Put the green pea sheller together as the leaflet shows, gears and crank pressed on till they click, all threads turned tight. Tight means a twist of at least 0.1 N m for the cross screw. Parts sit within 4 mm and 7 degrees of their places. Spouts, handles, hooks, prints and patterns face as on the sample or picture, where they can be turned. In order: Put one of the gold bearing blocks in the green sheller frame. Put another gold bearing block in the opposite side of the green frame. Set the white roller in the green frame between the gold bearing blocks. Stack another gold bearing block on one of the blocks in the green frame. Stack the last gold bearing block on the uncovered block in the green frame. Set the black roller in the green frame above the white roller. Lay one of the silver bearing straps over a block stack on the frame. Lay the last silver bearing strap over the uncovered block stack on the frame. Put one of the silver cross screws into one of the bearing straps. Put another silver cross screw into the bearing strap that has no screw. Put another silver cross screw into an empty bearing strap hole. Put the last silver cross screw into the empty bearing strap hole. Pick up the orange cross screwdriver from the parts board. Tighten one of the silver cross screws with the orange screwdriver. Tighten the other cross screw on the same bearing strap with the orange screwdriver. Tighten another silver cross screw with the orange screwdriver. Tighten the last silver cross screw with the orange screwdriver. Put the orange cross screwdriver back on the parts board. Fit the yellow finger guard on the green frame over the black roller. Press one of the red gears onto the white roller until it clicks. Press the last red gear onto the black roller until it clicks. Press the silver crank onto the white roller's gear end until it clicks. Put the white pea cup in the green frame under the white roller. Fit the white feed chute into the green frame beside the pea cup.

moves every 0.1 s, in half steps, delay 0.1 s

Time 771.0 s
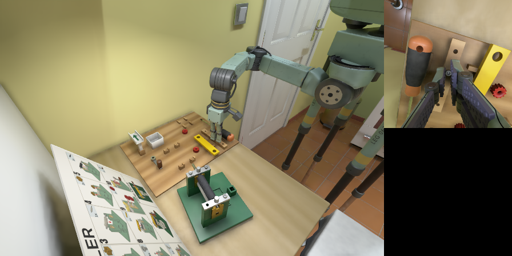C538 R524623390500600500442500418007e572569466

R498436487500498500500
R496422472500494500500
R490428447500488500500e467442457
R485444424500482500500e457434439
R483464411500478500500e450454431
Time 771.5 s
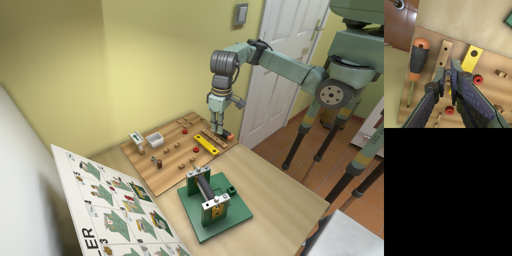C538 R523605382500600500448500415007e565556457

R482474405500478500500e446476423
R480480404500478500500
R481480403499478502500
R482480401499478502500
R481480403499478502500
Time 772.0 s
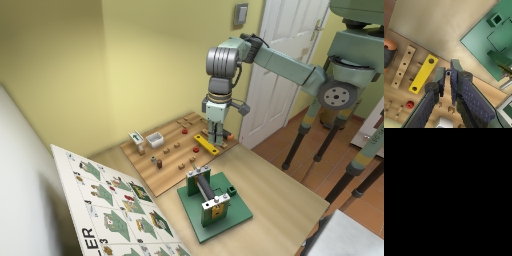C538 R517598355500600500467500406007e551551434

R482480405499478502500
R483478404499476502500
R481478403500476500500
R479480402500478500500
R481480403499478502500
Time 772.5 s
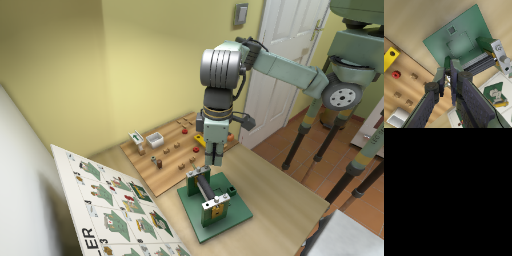C538 R512592328501600501489501401007e544549407

R482482405499478502500
R484498421499482502500
R487516439499486502500
R493530465499492502500
R497534489
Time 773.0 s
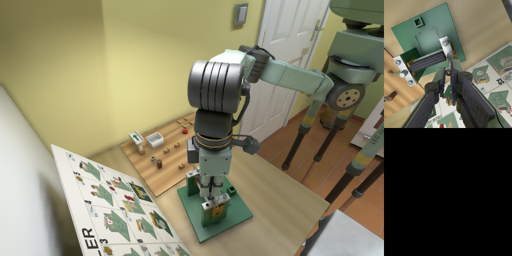C538 R508592307501600501506501400007e543551387

R498522499
hold
hold
R499500502
hold
